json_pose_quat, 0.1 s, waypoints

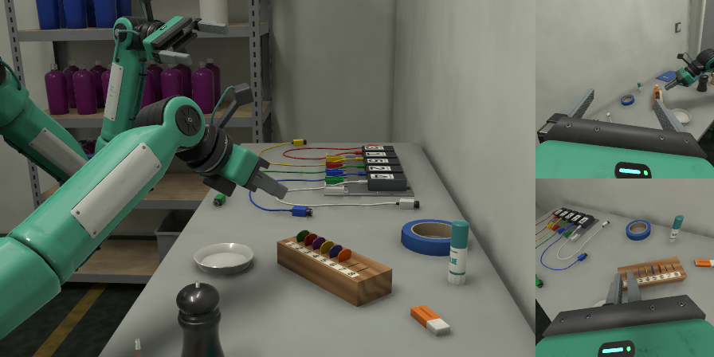R 692 30 144, 60 55 -58, 66 -75 -3, 10. L 521 365 344, 86 -51 -9, -49 -75 -44, 110. Camera 781 -824 413, -11 95 -28, 99 11 -3
{"right": {"position": [0.692, 0.030, 0.144], "rotation": [0.173, -0.834, -0.307, -0.424], "gripper": 0.010}, "left": {"position": [0.521, 0.365, 0.344], "rotation": [0.027, 0.651, -0.350, 0.673], "gripper": 0.110}}

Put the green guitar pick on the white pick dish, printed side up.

{"right": {"position": [0.705, 0.051, 0.117], "rotation": [0.158, -0.838, -0.323, -0.411]}, "left": {"rotation": [0.027, 0.650, -0.350, 0.673]}}
